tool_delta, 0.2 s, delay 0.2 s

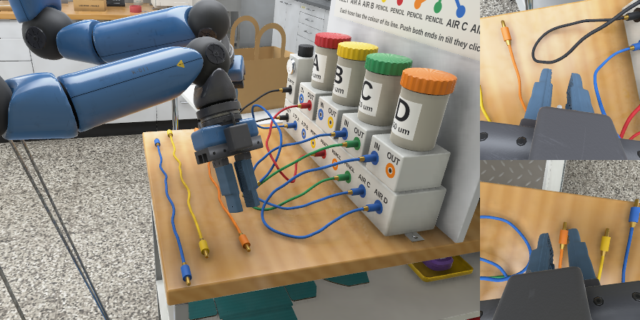R 20 339 522, 30 85 -44, -83 0 -56, 21. L -14 299 863, 16 85 50, 98 -10 -14, 21. Base. Camera 415, 2 46 89, 100 -5 0

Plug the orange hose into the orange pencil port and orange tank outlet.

R488496512486499524500 L526433547525503477500 B500500500
